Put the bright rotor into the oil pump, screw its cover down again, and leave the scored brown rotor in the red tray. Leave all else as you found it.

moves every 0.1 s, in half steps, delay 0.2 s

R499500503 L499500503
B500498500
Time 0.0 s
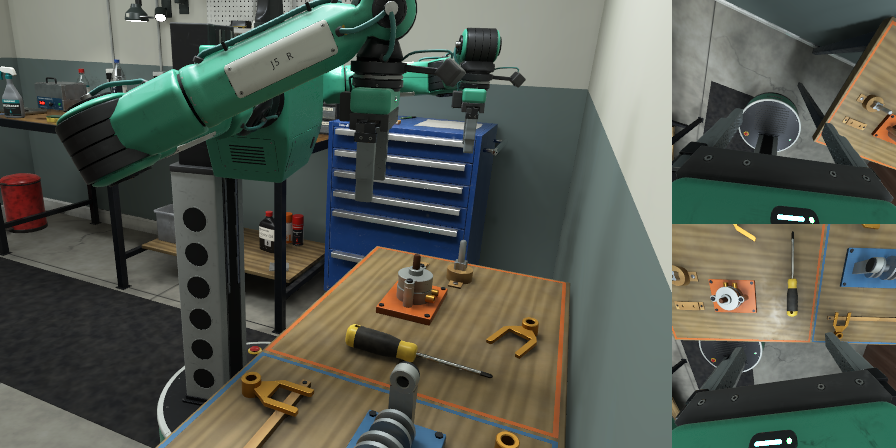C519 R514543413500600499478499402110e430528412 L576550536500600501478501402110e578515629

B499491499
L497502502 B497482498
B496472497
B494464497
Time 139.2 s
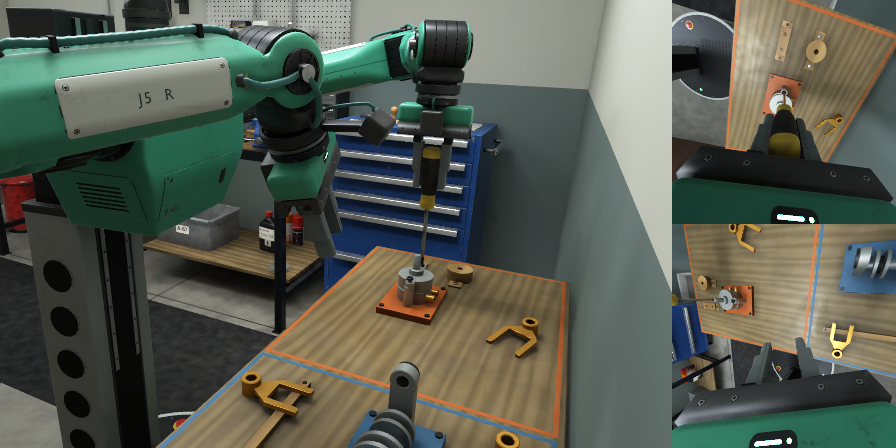C519 R501554389528591532482538409032e414517315 L540552452499600498585499447029e539501545

L498504504499626498500
L498504504499626498500
L499504503499626498500e505520492
L499504503500626500500
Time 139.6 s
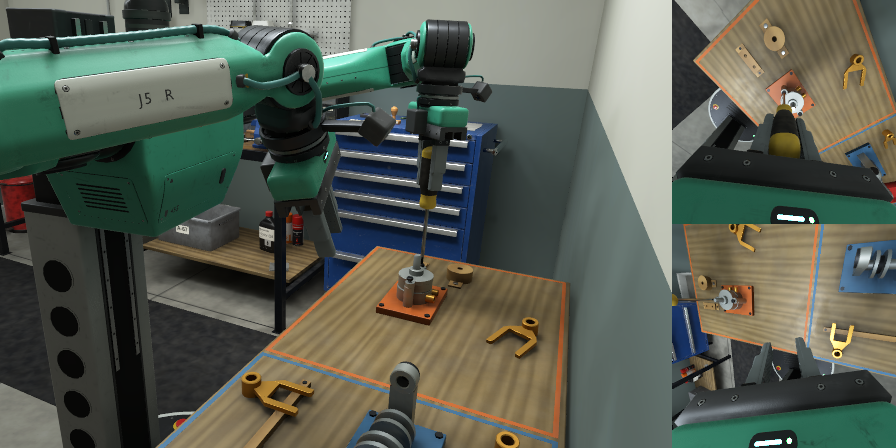C519 R501554389528591532482538409032e414517315 L540552452499600499511500401029e540506544

L499506503499628498500
L499504503499616498500
L499496503499576498500
L499488503500524500500
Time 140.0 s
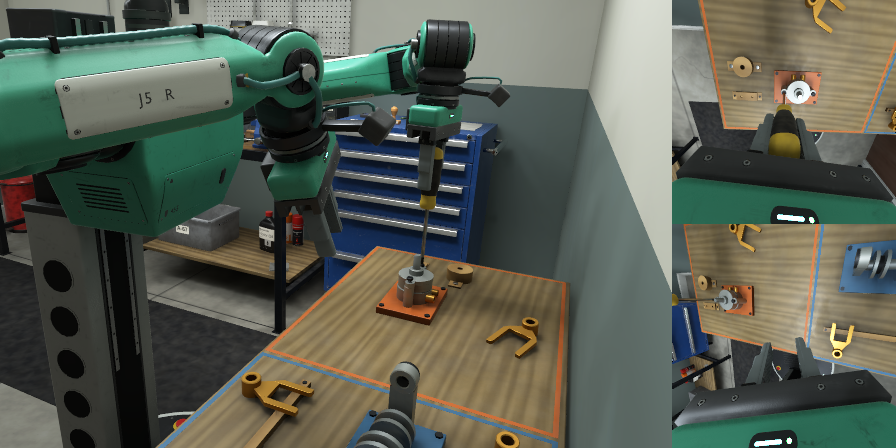C519 R501554389528591532482538409032e414517315 L540552452499600501430500429029e541509543

L499486503500458500500e497482499
L497490502500406500500e497478502
L498494504498380501500e496482505
L499498503498374501500
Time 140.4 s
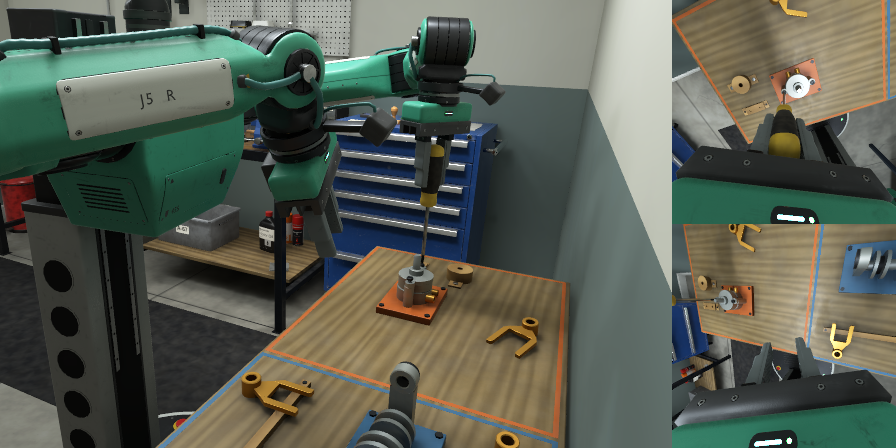C519 R501554389527591532482538409032e414517315 L540551452499600501429500429029e541507543

L499498503498376501500
L499498503500376500500
L498498501500376500500e495478503
L498498501499376503500
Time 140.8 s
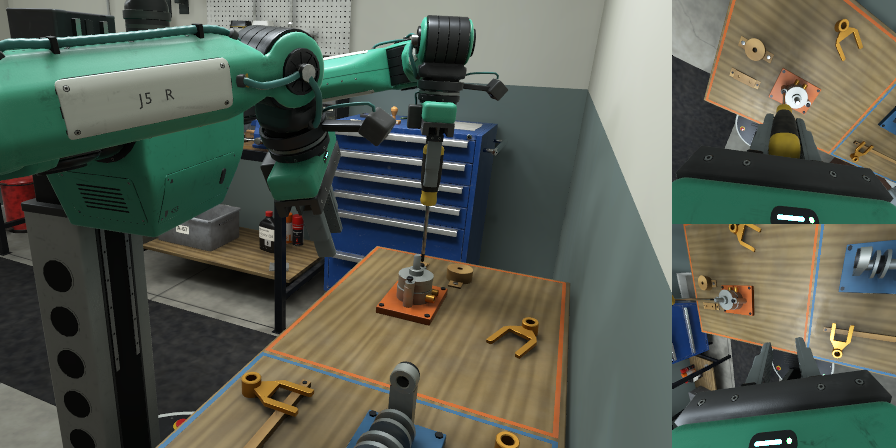C519 R501554389527591532482538409032e414517315 L540550452499600499511499401029e540504545

L497496502498376501500
L498498504498374501500e494476502
L499498503500376500500
L499498503501378502500
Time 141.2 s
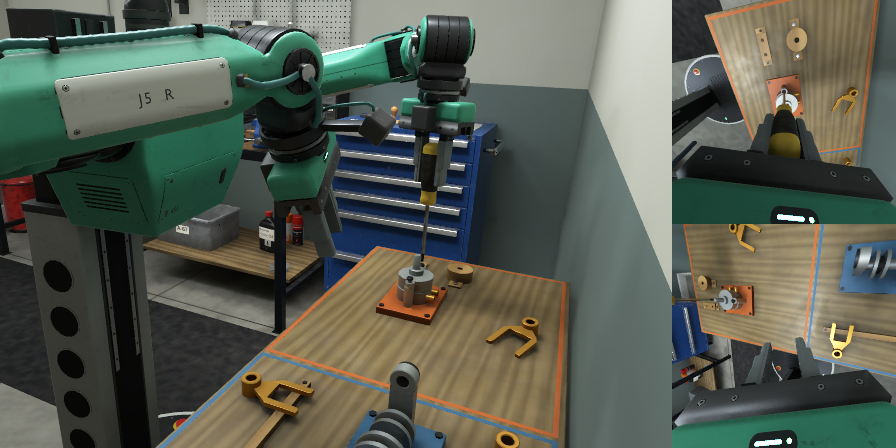C519 R501554389528591532482538409032e414517315 L540551452500600498585500447029e538498546

L498498501501376502500
L499496503498374501500e491472496
L499496503500374500500
L498496504500374500500
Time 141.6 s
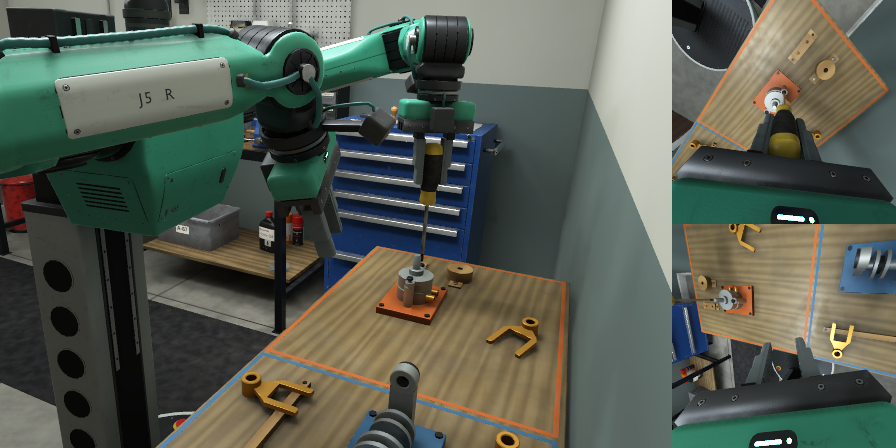C519 R501554389527591532482538409032e414517315 L540551451500600499595500532029e537493545

L498498504500376500500e489470493
L499500503500378500500
L498498504500374500500
L498498504498374501500
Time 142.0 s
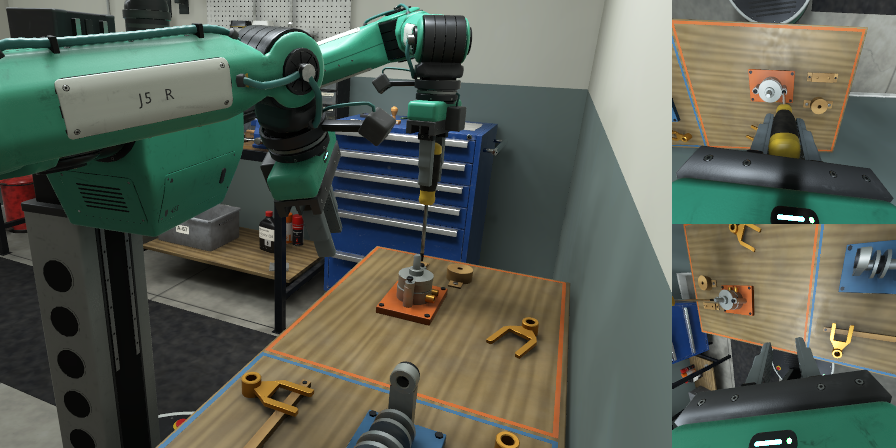C519 R501554389527591532482538409032e414518315 L540550452502600500534500594029e534487544

L498500504498376501500e486468490
L499502503500384500500
L498506501501426502500
L498512501500478500500
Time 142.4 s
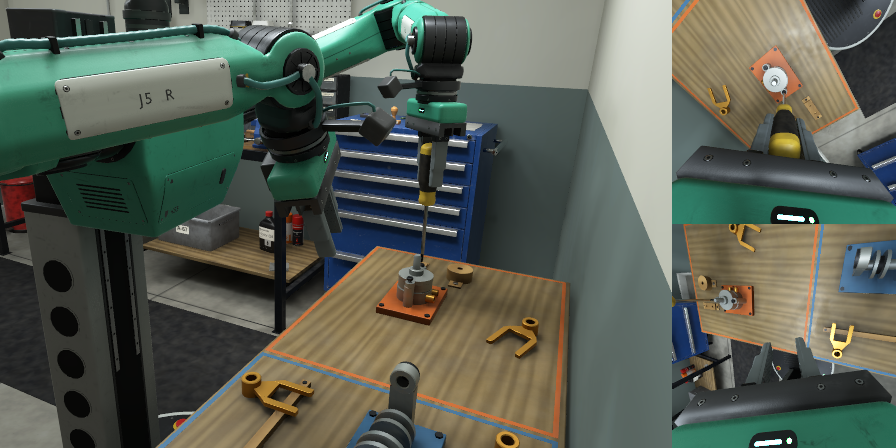C519 R501554389528591532482538409032e414517315 L540551452501600501448500585029e531480543

L499508503500544500500
L499504503500596500500
L499504503500622500500
L498504504498626501500e515534509
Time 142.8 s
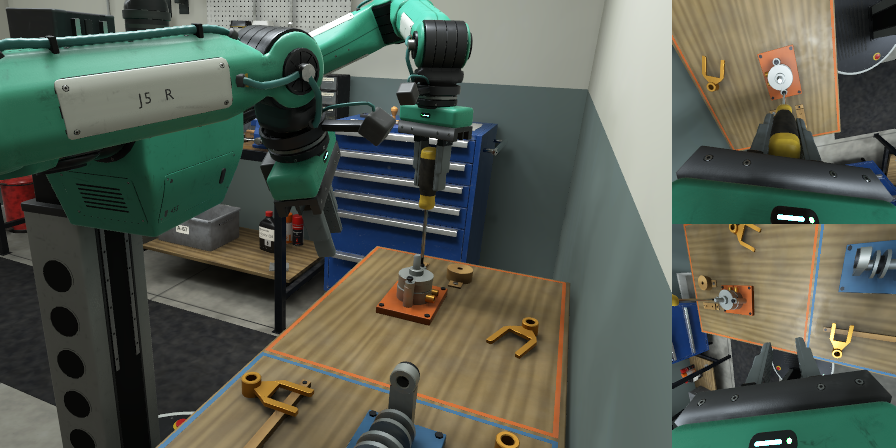C519 R501554389528591532482538409032e414517315 L540552452501600501447500585029e533482543

L498504504498626501500
L498504504499626498500
L498504504500626500500
L499504503500628500500
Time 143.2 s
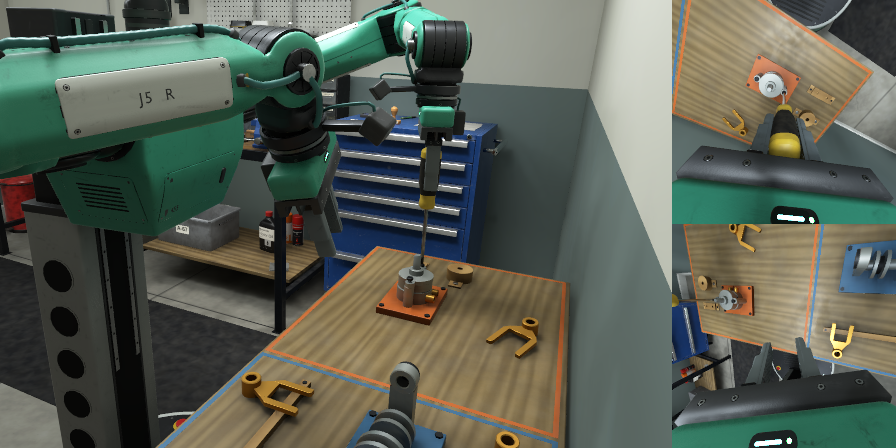C519 R501554389528591532482538409032e414517315 L540552452502600500533500594029e535489545

L499504503500626500500e510532501
L498504504500628500500
L498504504500626500500
L498504504500626500500e510532501
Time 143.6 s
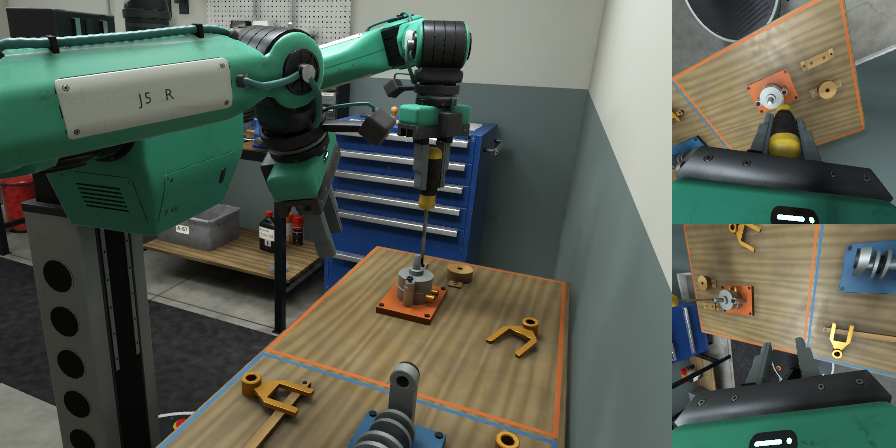C519 R501554389528591532482538409032e414517315 L540552451501600499594500533029e537495545

L500504504500628500500
L500504504500626500500
L499504503500626500500e507524496
L498504504499626498500
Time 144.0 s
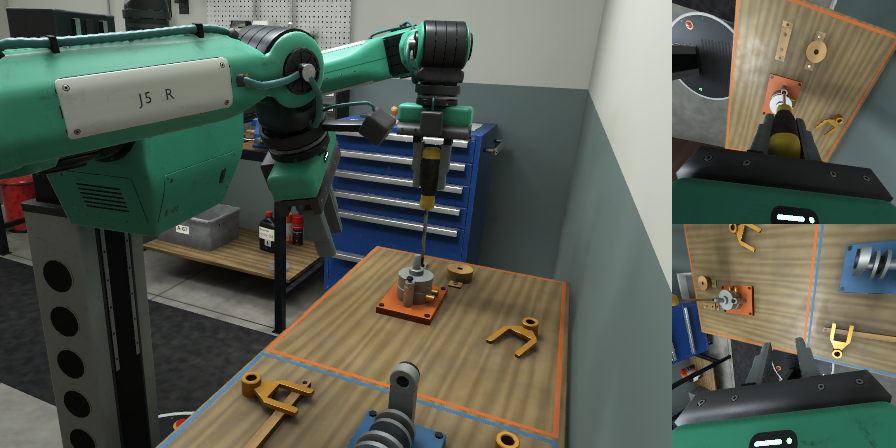C519 R501554389528591532482538409032e414517315 L540552451499600498584500447029e539501545

L498504504499626498500
L500504504499626498500
L500504504500628500500e505520492
L499504503499626498500
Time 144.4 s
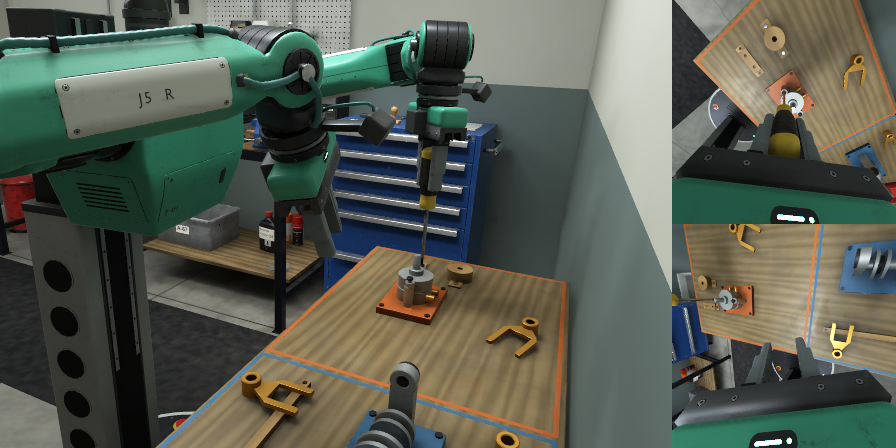C519 R501554389528591532482538409032e414517315 L540552452499600499511500401029e540505544

L499504503499628498500
L499504503499620498500
L499504503500576500500
L499504503500530500500
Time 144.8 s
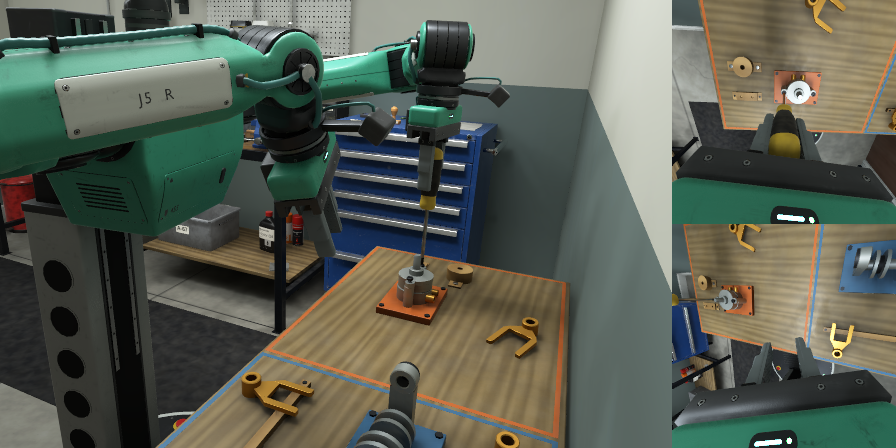C519 R501554389528591532482538409032e414517315 L540552452499600501429500429029e541508543

hold
hold
L499494503500506500500
L498486504500500500500
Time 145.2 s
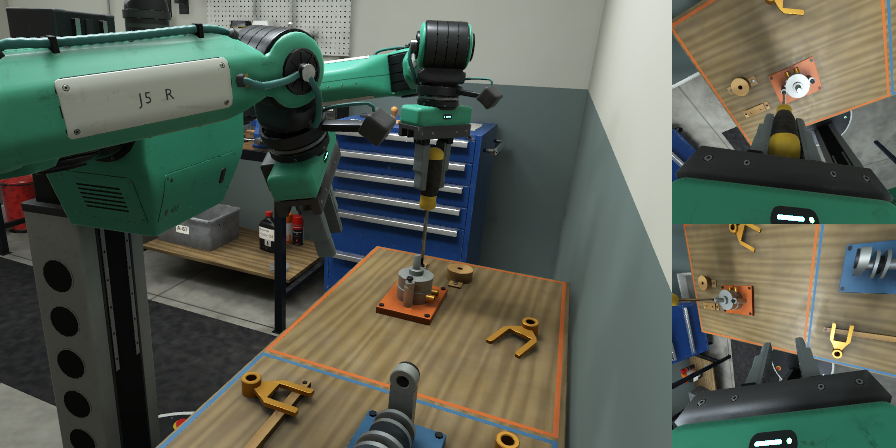C519 R501554389528591532482538409032e414517315 L540552452499600501415500447029e541509543

L498484504498458501500e497484502
L498492504498408501500
L499496503500382500500
L498498501500376500500
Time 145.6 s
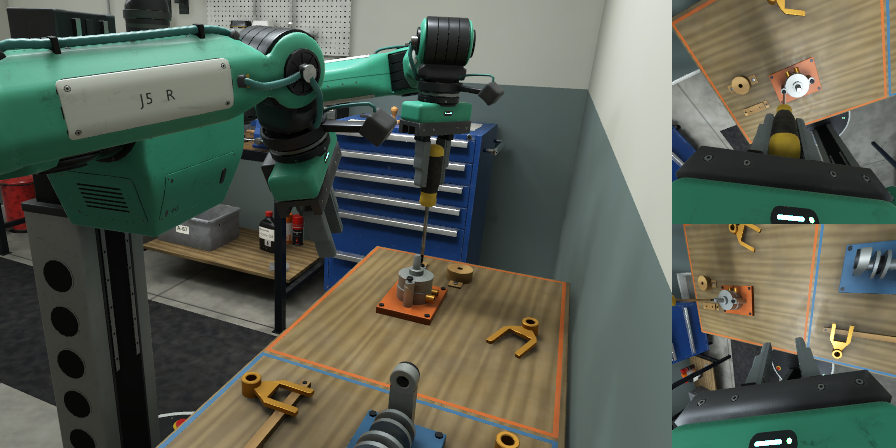C519 R501554389527591532482538409032e414518315 L540551452499600501427499432029e540506544

L498498501500376500500e496480505
L499498503498374501500
L499496503498374501500
L498496504498376501500
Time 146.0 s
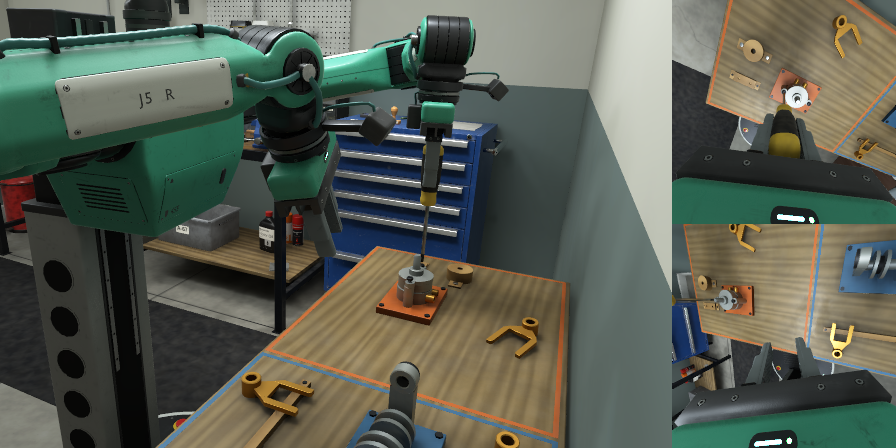C519 R501554389528591532482538409032e414517315 L540551452499600500507500400029e540502545

L498498501500378500500e493474500
L499498503501376502500
L498496501500376500500
L498498504498374501500
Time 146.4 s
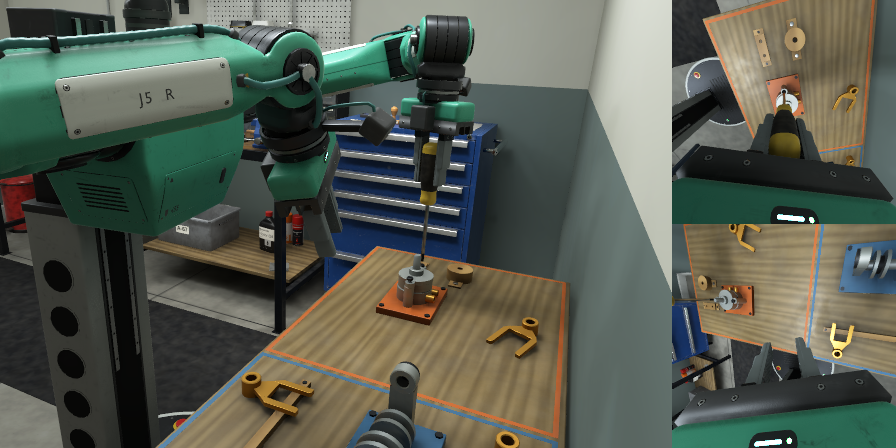C519 R501554389527591532482538409032e414517315 L540551452500600499582499443029e538497545

L498498504498376501500e492472498
L499498503498374501500
L498496501500374500500
L498498504501374502500
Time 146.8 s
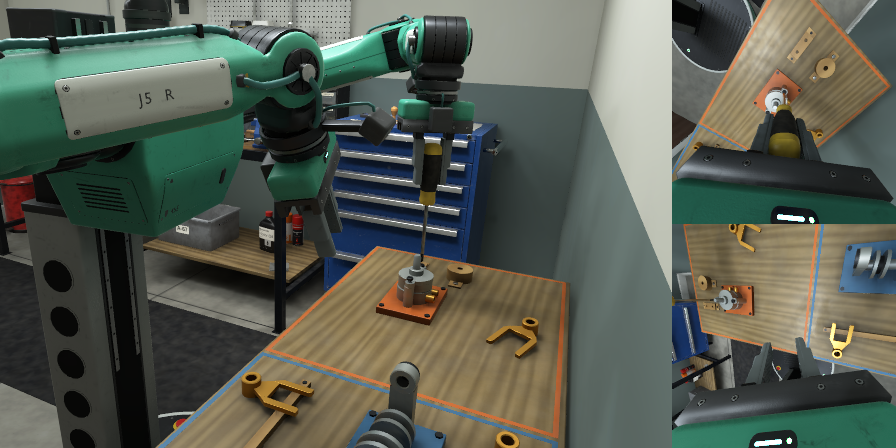C519 R501554389528591532482538409032e414517315 L540550452501600498596500529029e536492546

L499498503501376502500e487468491
L499498503500376500500
L499498503500376500500
L498498504498374501500
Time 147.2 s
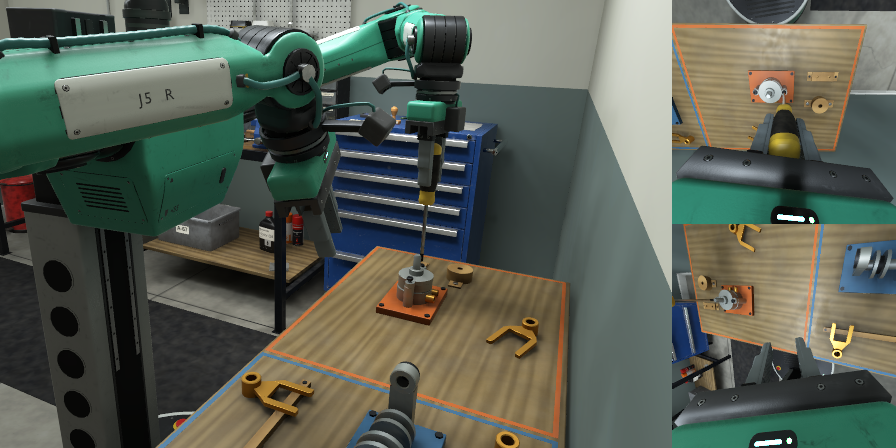C519 R501554389527591532482538409032e414518315 L540551452501600500537500593029e534485544

L498500504498376501500e486468490
L498502504500384500500
L499506503500426500500
L498512501500480500500
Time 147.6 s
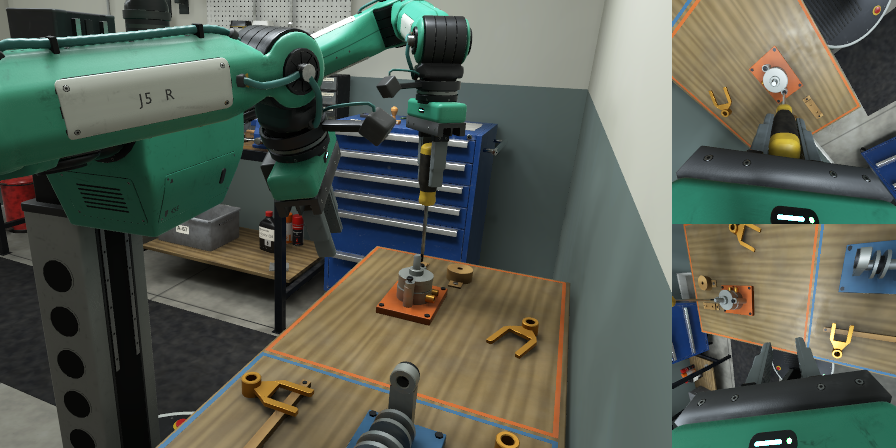C519 R501554389528591532482538409032e414517315 L540551452501600500450500587029e531479543

L499510503500542500500
L499504503500588500500
L499502503500614500500
L499502503500624500500e514534508
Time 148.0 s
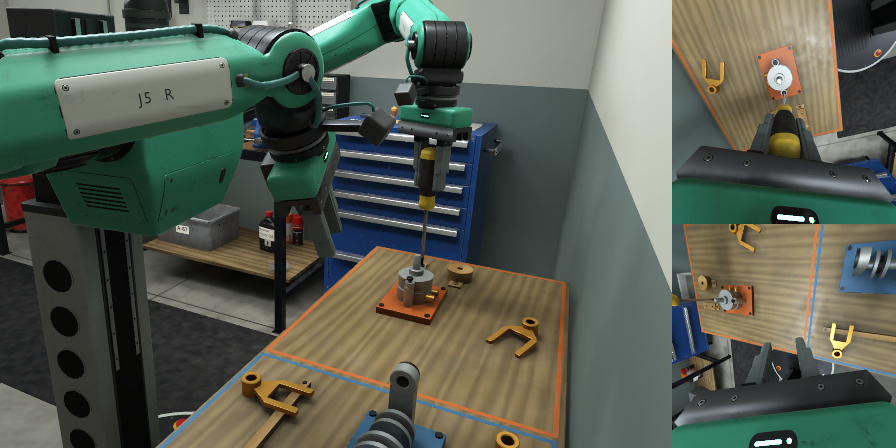C519 R501554389528591532482538409032e414517315 L540552452502600501449500586029e532481543

L498502504500626500500
L498502504499624498500
L498502504500608500500
L499502503500590500500
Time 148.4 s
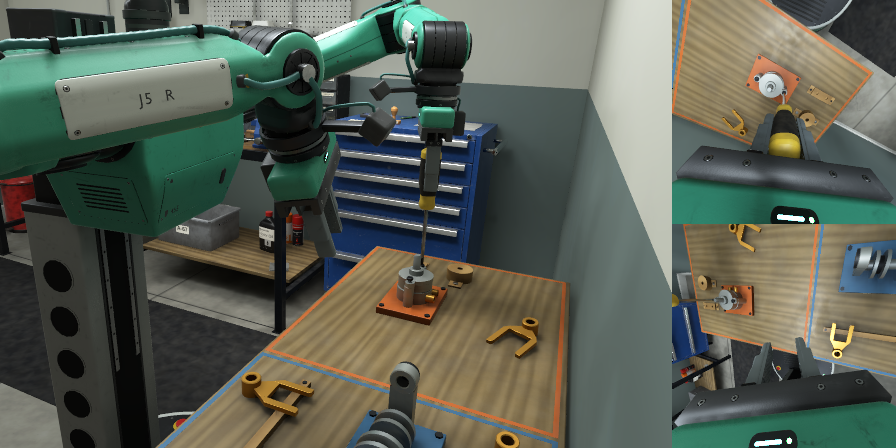C519 R501554389528591532482538409032e414517315 L540552452502600500533500595029e535488544

L499502503500582500500e508520502
L499502503500580500500
L498502504500580500500
L498502504500580500500
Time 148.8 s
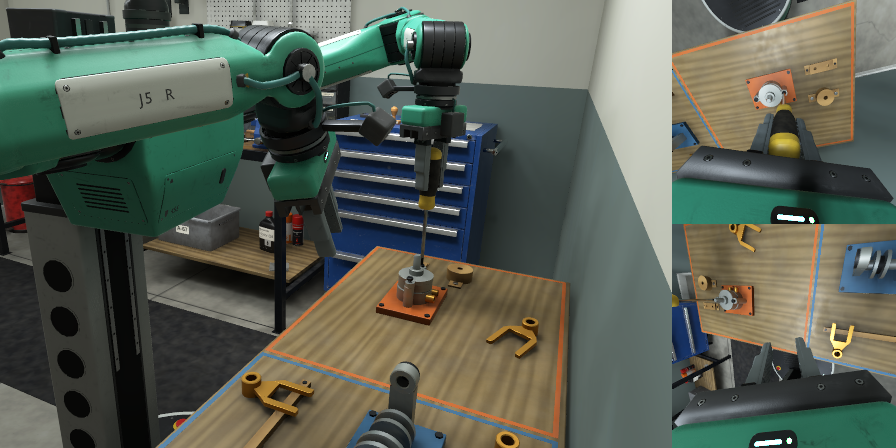C519 R501554389528591532482538409032e414517315 L540552451501600499583500556029e536492545

L499502503500578500500
L499502503500578500500
L498502504500578500500e504516500
L498502504500578500500
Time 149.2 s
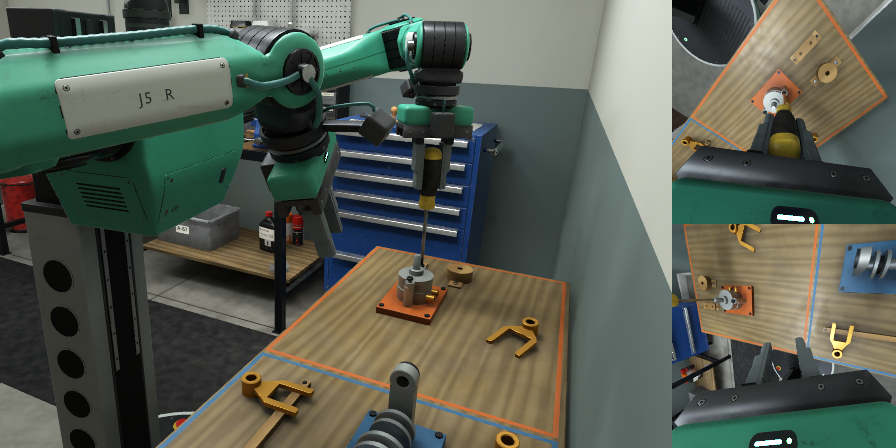C519 R501554389528591532482538409032e414517315 L540552451500600499600500503029e538496545

L499502506500578500500
L500502504500580500500
L500502504500580500500
L499502503500580500500e504516500
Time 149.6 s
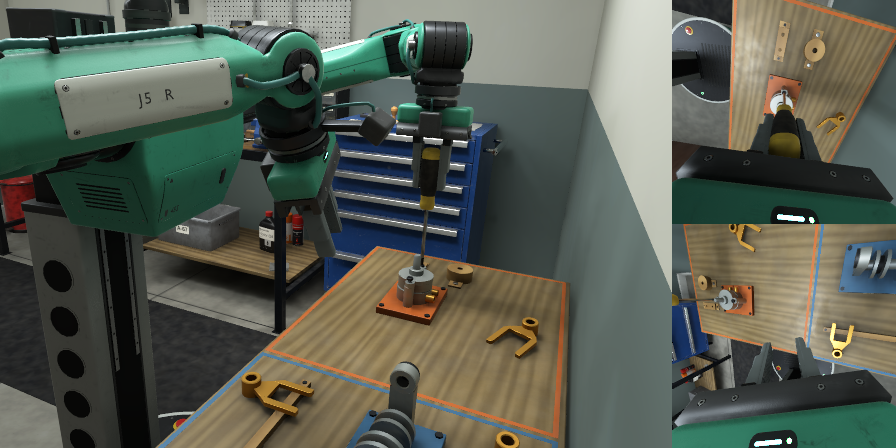C519 R501554389528591532482538409032e414517315 L540552451500600499587500450029e539499545

L498502504499580498500
L498502504499578498500
L499502503500578500500
L499502503500580500500
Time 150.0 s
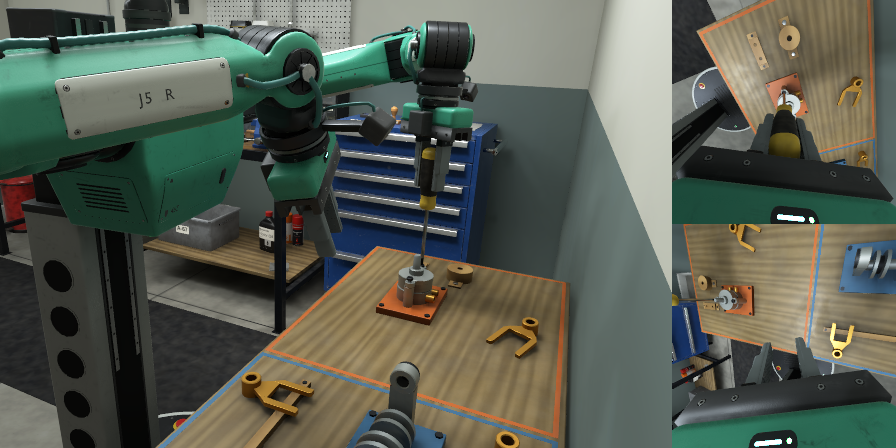C519 R501554389528591532482538409032e414517315 L540552452499600499547499411029e539502545

L499502503500582500500e503512498
L498502504499580498500
L498502504499580498500
L499502503500578500500
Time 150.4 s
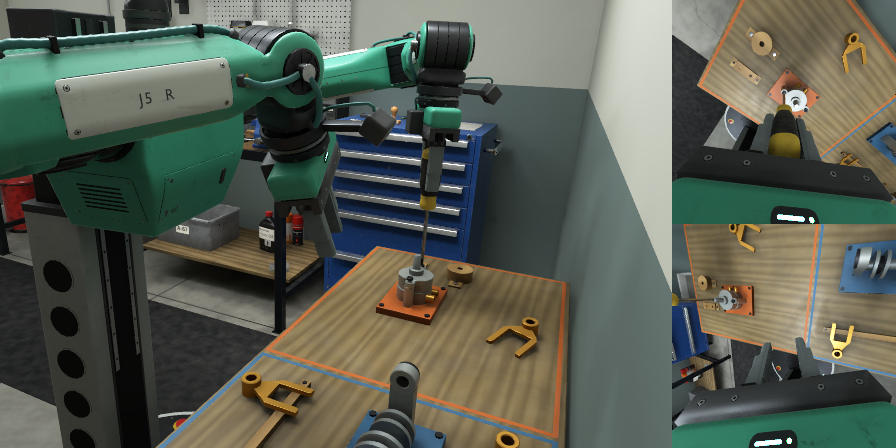C519 R501554389528591532482538409032e414517315 L540552452498600500494500400029e540504544

L499502503500562500500
L499502503500544500500
L499502503500534500500
L499502503500530500500
